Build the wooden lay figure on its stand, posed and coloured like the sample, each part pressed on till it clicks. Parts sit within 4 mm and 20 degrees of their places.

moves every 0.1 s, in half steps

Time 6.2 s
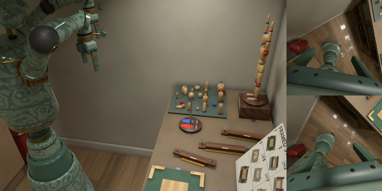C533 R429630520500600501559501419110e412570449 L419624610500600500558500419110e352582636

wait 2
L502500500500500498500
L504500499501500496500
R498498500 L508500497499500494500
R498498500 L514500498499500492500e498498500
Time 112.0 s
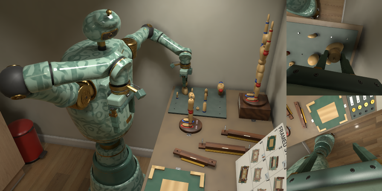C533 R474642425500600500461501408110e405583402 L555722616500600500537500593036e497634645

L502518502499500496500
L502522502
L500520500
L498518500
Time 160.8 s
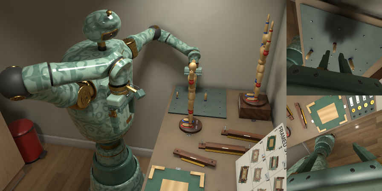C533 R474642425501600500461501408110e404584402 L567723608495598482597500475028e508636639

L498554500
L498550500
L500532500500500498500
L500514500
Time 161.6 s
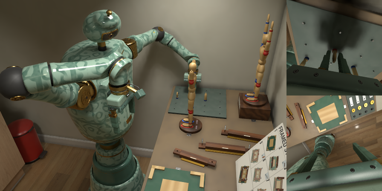C533 R474642425501600500461501408110e404584402 L566734608495598482596500474010e513637636

hold
hold
hold
L500486498
L499468494
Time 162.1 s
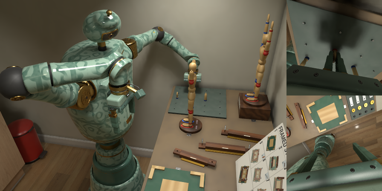C533 R474642425501600500461501408110e404584402 L566733608495598482596500474009e512637637

L493454475
L487450450
L480452427
L478456412
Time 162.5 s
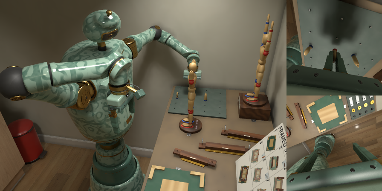C533 R474642425501600500461501408110e404584402 L564723599496598482596500474009e509636639

L475462406
L473470401
L473476401
L471484401
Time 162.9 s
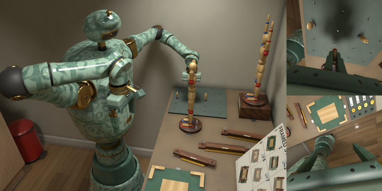C533 R474642425501600500461501408110e404584402 L559717582496598483596500474009e513635636

L474490412
L478496428
L486500458
L494500483
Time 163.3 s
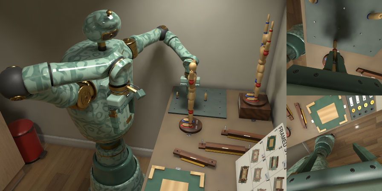C533 R474642425501600500461501408110e404584402 L554716565496598483596500474009e520634631

hold
hold
L502508502500500502500
L502518502499500504500
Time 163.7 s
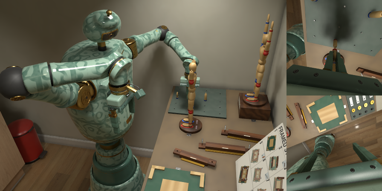C533 R474642425501600500461501408110e404584402 L554716564495598482596500474009e521634630

L500522502
L500518502
L500516500
L500516500
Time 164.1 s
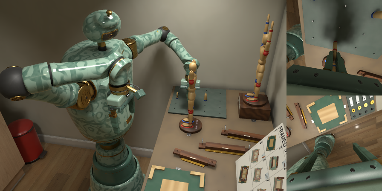C533 R474642425501600500461501408110e404584402 L554720564494598482596501474009e522636629

L500514500
L500514502
hold
hold
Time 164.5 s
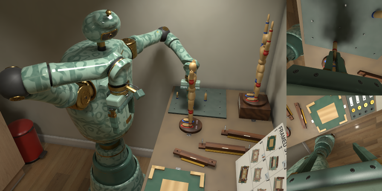C533 R474642425502600500461501408110e404584402 L554721564494598482596501474009e522636629

L500486502
L499454504
L501414510
L499392520
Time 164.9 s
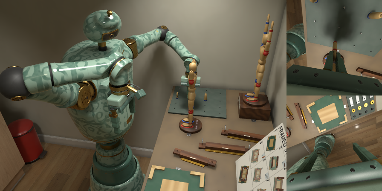C533 R474642425501600500461501408110e404584402 L555712565494598482597501474009e519634632

L500388528
L500392528
L496390516
L490386497500502502500
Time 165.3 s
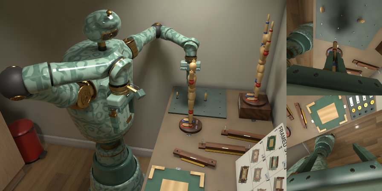C533 R474642425501600500461501408110e404584402 L555690570494598482597501474009e512631637

L484384482
L482384471
L479386465
L479388463e526458475
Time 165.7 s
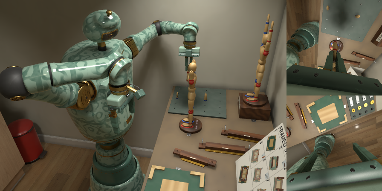C533 R474642425501600500461501408110e404584402 L551666565494598482596501473009e515626635

L477388459500500500500e528450470
L478390457e529444464
L479394451
L479396447
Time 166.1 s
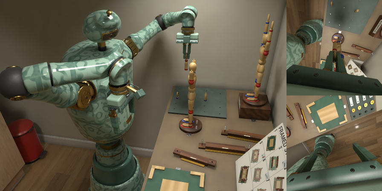C533 R474642425501600500461501408110e404584402 L547644556494598482596501474009e521615628

L480400439
L486406429
L492420414
L497438403500500498500
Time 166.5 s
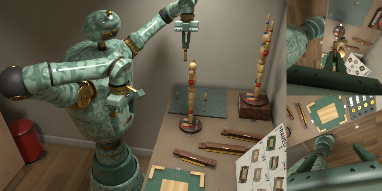C533 R474642425501600500461501408110e404584402 L544626544494598482596501474009e527602614

L505464394
L511486390
L515506403
L515516423
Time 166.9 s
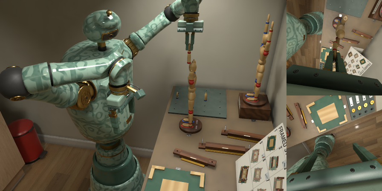C533 R474642425501600500461501408110e404584402 L545620520495598483596501474009e534595595

L510514457
hold
hold
hold
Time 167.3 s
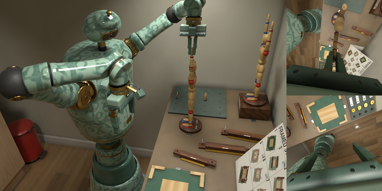C533 R474642425501600500461501408110e404584402 L546622515495598482596500474009e535596590

hold
hold
L502508500498500500500
L502516500
L502520500
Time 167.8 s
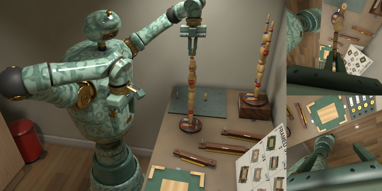C533 R474642425501600500461501408110e404584402 L547624515495598481596500474009e536597591

L500520500
L500518500
L500516502
L500514502
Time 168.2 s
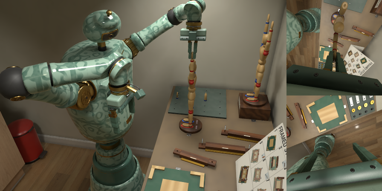C533 R474642425501600500461501408110e404584402 L547627515495598481596500473009e537599592

L500514502
L502510502
L502504502
L502502500
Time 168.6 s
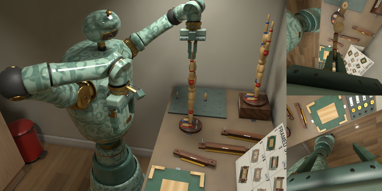C533 R474642425501600500461501408110e404584402 L547627515495598481596499474009e537599592

hold
hold
L500500500
hold
hold
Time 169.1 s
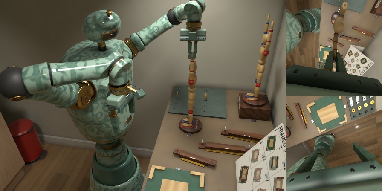C533 R474642425501600500461501408110e404584402 L547627515495598482596500474009e537599592

hold
L500500500500500500519
hold
hold
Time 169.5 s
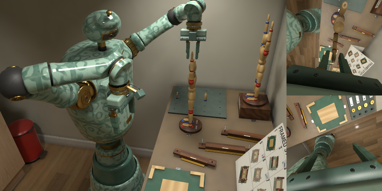C533 R474642425501600500461501408110e404584402 L547627515495598482596500474028e537599592

L498498502
L498496502
L500480502
L502460502
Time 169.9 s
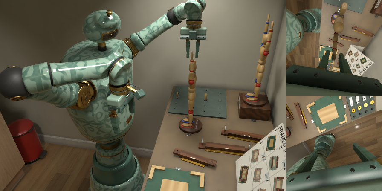C533 R474642425501600500461501408110e404584402 L547625515495598482596500474028e536598592

L504456515
L507466535
L515486565
L524508590504500499500
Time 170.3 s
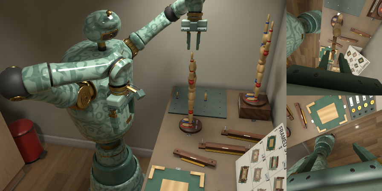C533 R474642425501600500461501408110e404584402 L549619524495598482596500474028e533595596

L524530602508500497500
L520548602510500497500
L513564595510500497500
L506576588510500497500
